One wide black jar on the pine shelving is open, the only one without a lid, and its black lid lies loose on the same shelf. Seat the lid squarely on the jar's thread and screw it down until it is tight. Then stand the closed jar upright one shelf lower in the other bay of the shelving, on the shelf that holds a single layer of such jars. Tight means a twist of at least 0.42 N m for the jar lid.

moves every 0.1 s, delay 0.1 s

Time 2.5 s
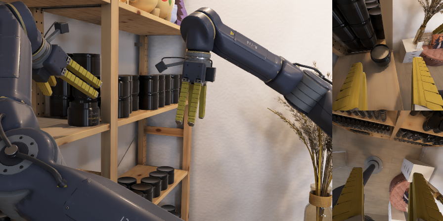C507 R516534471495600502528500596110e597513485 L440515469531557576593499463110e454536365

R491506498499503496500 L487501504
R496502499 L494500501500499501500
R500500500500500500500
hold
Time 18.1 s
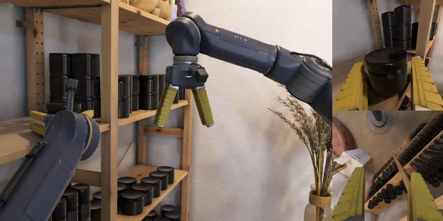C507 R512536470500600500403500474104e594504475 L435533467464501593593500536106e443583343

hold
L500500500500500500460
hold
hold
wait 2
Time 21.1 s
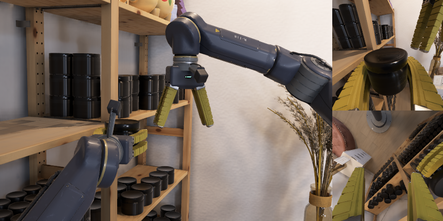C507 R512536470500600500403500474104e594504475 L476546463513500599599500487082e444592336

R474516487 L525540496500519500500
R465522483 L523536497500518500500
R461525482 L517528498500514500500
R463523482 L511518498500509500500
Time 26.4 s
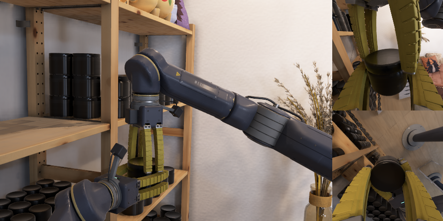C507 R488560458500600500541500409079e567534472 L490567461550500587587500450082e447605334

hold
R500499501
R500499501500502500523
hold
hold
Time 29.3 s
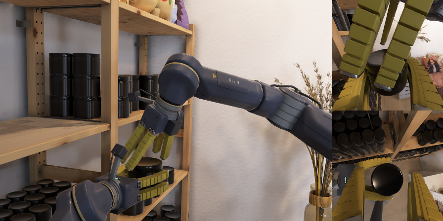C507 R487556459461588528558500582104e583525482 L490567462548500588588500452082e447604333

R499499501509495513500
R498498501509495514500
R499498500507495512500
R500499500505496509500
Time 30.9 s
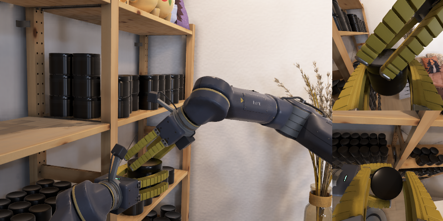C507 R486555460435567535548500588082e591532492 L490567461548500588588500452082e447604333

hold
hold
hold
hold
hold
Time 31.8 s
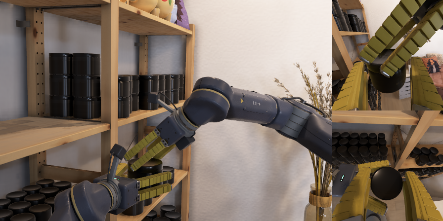C507 R487556461435567536548500588082e592533493 L489567460548500588588500452104e447604331

R511516539500502500500 L480501466
R508524542500502500500 L483500471
R504530541500503500500 L490500481
R502533541500503500500 L496500492
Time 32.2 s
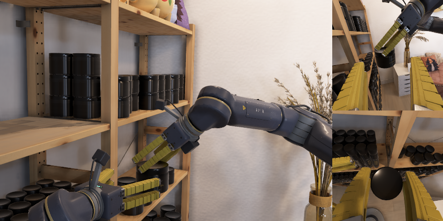C507 R491563477435567537550500587082e600540500 L482567447548500588588500452104e447605318

R502533540500503500500
R502533540500503500500
R501533539500503500500
R501533539500503500500
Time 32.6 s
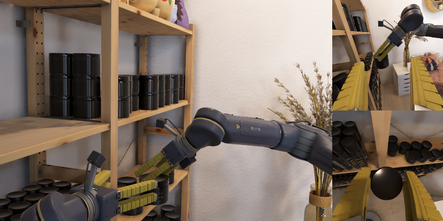C507 R491578495437567540554500584082e606553505 L481567445548500588588500452104e447605316

R501533539500503500500
R502534540501503500500
R502533539501503500500
R501532538500503500500
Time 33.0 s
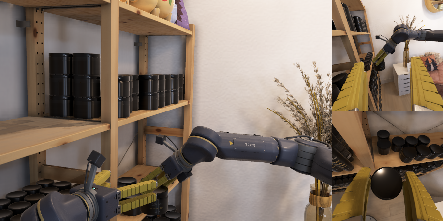C507 R491593512439567543557500582082e610565508 L481567445548500588588500452104e447605316

R501529534500503500500
R501521525
R501512516500502501500
R500505507
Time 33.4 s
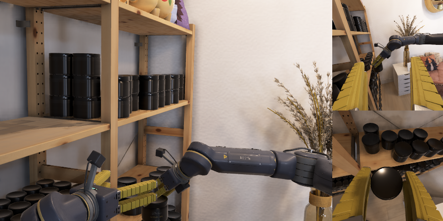C507 R491606527441567545560500580082e612574509 L481567445548500588588500452104e447605316

hold
hold
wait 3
R500498499
hold
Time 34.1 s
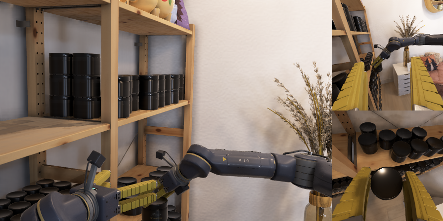C507 R491608529441567546561500579082e612575508 L481567445548500588588500452104e447605316

hold
R499499501
R493500503
R485502505
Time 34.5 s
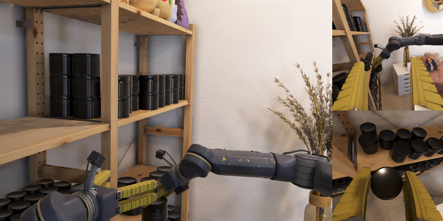C507 R491607529441567546561500579082e611575508 L481567445548500588588500452104e447605316

R473506510
R462508514
R456508516
R456508516
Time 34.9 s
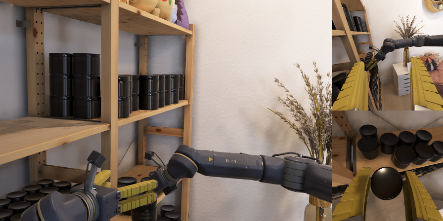C507 R480610533441567545561500579082e600577504 L481567445548500588588500452104e447605316

R462510514
R469512511
R481511507
R492510503501500500500
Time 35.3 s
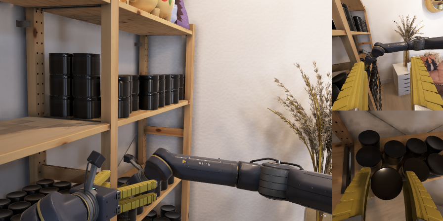C507 R463615539441567545561500579082e581580493 L481567445548500588588500452104e447605316

R498505501
hold
hold
R500502500500500500518
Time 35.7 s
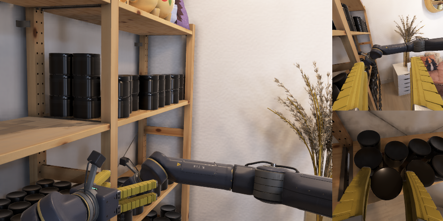C507 R460617540441567545561500579082e578581491 L481567445548500588588500452104e447605316

hold
hold
hold
L500500500
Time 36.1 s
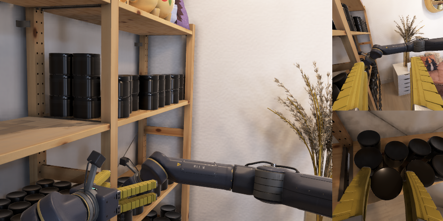C507 R460617540441567545561500579082e579581491 L481567445548500588588500452104e447605316

hold
hold
R500500500
R502498498
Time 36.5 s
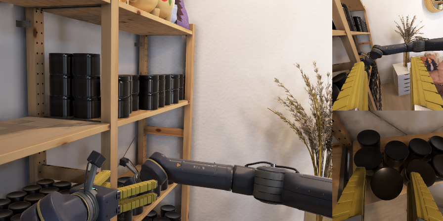C507 R460618540441567545561500579101e578581491 L481567445548500588588500452104e447605316

R505494496
R511488492
R518482485
R525480480
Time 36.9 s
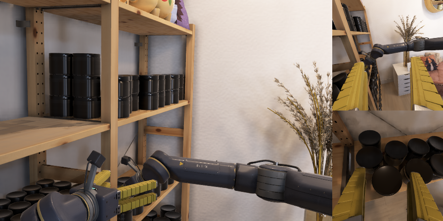C507 R463615538441567546561500579101e582580494 L481567445548500588588500452104e448605316

R529481477
R530483476
R530485477
R525489481
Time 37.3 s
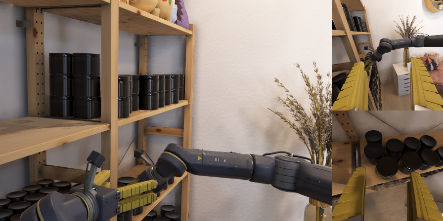C507 R475606529441566546561500579101e596575502 L481567445548500588588500452104e447606316

R516493487
R508496493
R504499497
R501500499
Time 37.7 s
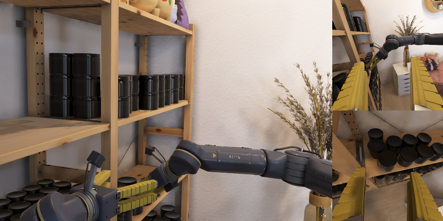C507 R483603523441567546561500579101e603572506 L481567445548500588588500452104e447606316

hold
hold
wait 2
R499500500
hold
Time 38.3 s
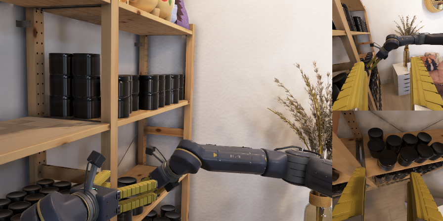C507 R483603523441567545561500579101e603572506 L481567445548500588588500452104e447605316

hold
R500501501
hold
R500500500
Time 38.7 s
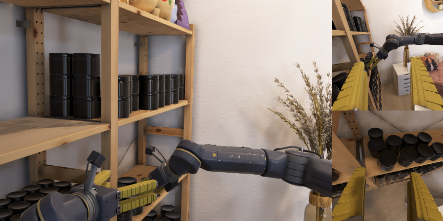C507 R483603523441567545561500579101e603572505 L481567445548500588588500452104e447605316

hold
hold
hold
hold
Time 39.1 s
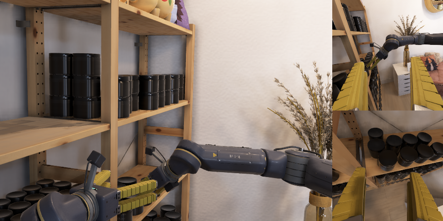C507 R483603523441567545561500579101e603572505 L481567445548500588588500452104e447605316

hold
hold
hold
hold
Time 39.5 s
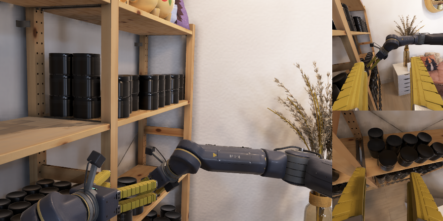C507 R483603523441567545561500579101e603572505 L481567445548500588588500452104e447605316

done
